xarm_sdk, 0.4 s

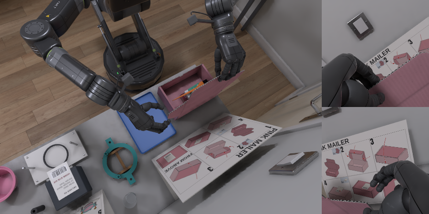R 708 -225 229, 15 80 -57, 98 -19 0, 38, tips 15 21 124, 23 75 125, 6 73 125, -10 40 66, -21 39 59. L 699 -2 303, 42 -15 -90, -89 11 -44, 2, tips 15 -35 125, 21 -54 126, 4 -52 125, -12 -51 122, -28 -53 110. Base. Camera 822 -371 851, -22 23 -95, 50 86 9
right.set_servo_cartesian([707.5, -225.1, 228.9, -179.9, -55.0, 79.1])
right.set_gripper_position(339)
right.move_thumb(14.9, 20.5, 124.3)
right.move_index(23.4, 74.6, 125.2)
right.move_middle(6.0, 73.2, 125.1)
right.move_ring(-9.9, 39.6, 65.6)
right.move_little(-21.4, 38.5, 59.1)
left.set_servo_cartesian([699.0, -1.8, 303.2, -154.0, -5.0, -99.7])
left.set_gripper_position(20)
left.move_thumb(15.2, -35.5, 124.7)
left.move_index(21.2, -53.9, 125.6)
left.move_middle(4.1, -51.5, 125.2)
left.move_ring(-12.5, -51.2, 121.8)
left.move_little(-28.0, -53.1, 109.6)
base.move(0.0, 0.0, 0.0)

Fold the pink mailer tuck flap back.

right.set_servo_cartesian([707.4, -225.0, 229.1, -180.0, -55.0, 79.2])
right.set_gripper_position(348)
right.move_thumb(15.0, 19.6, 124.0)
right.move_index(23.4, 73.4, 125.2)
right.move_middle(6.0, 74.8, 125.0)
right.move_ring(-10.0, 39.6, 65.9)
right.move_little(-21.2, 38.4, 59.3)
left.set_servo_cartesian([664.1, -2.3, 295.5, -138.7, -1.8, -101.5])
left.set_gripper_position(1)
left.move_thumb(16.3, -50.8, 120.1)
left.move_index(20.2, -45.5, 122.8)
left.move_middle(4.1, -52.4, 123.7)
left.move_ring(-12.6, -47.5, 121.5)
left.move_little(-28.0, -50.3, 109.6)
base.move(0.1, -0.2, 0.0)
